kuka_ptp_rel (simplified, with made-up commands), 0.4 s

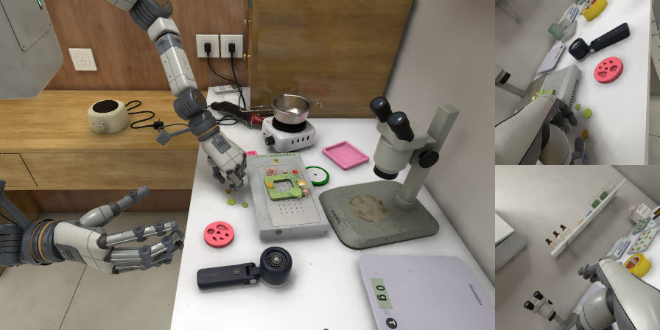R joints -43 40 -27 101 63 71 48, 276 -246 970, 89 45 7, 43 -88 18, 96, tips 15 -12 123, 21 106 124, 4 106 125, -13 107 122, -28 104 102. L joints 51 24 -108 79 7 -25 57, 406 6 769, 12 3 -99, -62 79 -5, 10, tips 17 -29 107, 17 -65 108, 6 -43 74, -10 -40 66, -21 -39 60. Torso joints 687. Camera 355 -574 1310, 13 76 -63, 99 -15 2

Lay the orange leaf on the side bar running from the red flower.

L: PTP_REL {A1 -8.80, A2 0.34, A3 9.85, A4 -0.83, A5 -7.91, A6 -4.78, A7 7.65}
L: GRIP(14.0)
L: SET_thumb({thumb_x 0.0, thumb_y 0.1, thumb_z -2.0})
